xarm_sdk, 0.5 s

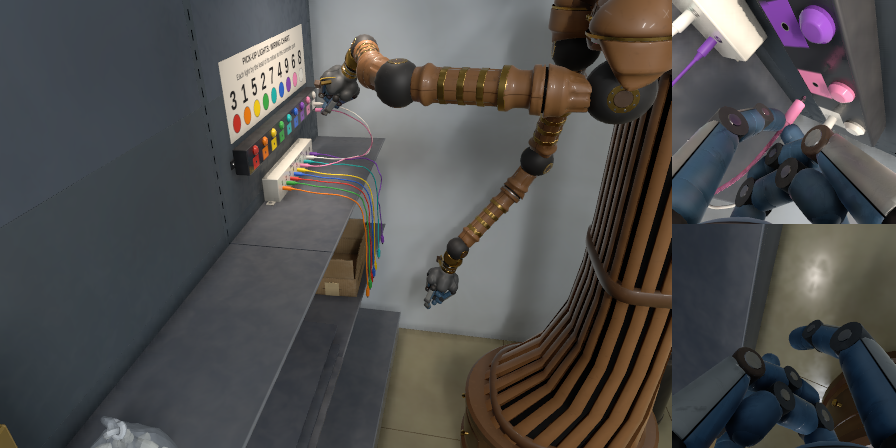R 442 -324 381, 30 -2 -95, -82 50 -27, 0, tips 0 28 136, 20 1 179, 0 -25 92, -20 0 178. L 838 -329 1166, 57 -34 -75, 82 24 51, 0, tips 0 -29 135, 11 0 178, 0 27 88, -9 0 177. Base. Camera 379 1309 1641, 23 -85 -48, -97 -23 -5
right.set_servo_cartesian([442.5, -324.5, 381.1, -164.4, 7.9, -119.1])
right.set_gripper_position(0)
right.move_thumb(0.0, 27.6, 136.4)
right.move_index(20.0, 0.5, 178.7)
right.move_middle(0.0, -24.8, 91.7)
right.move_ring(-19.9, 0.2, 178.5)
left.set_servo_cartesian([837.7, -329.5, 1166.3, 145.6, 24.5, 90.7])
left.set_gripper_position(0)
left.move_thumb(0.0, -28.8, 135.2)
left.move_index(11.3, -0.3, 178.4)
left.move_middle(0.4, 26.9, 88.0)
left.move_ring(-9.2, -0.2, 177.4)
base.move(0.0, 0.0, 0.0)

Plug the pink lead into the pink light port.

right.set_servo_cartesian([442.4, -324.5, 381.1, -164.4, 7.8, -119.1])
right.move_thumb(0.0, 34.6, 122.1)
right.move_index(20.0, 0.5, 178.6)
right.move_middle(0.0, -23.4, 103.8)
right.move_ring(-20.0, 0.1, 178.5)
left.set_servo_cartesian([842.8, -329.9, 1166.4, 144.8, 24.6, 91.2])
left.move_thumb(0.0, -34.0, 122.1)
left.move_index(-3.4, -0.1, 169.0)
left.move_middle(0.4, 26.1, 100.5)
left.move_ring(5.2, -1.0, 168.1)
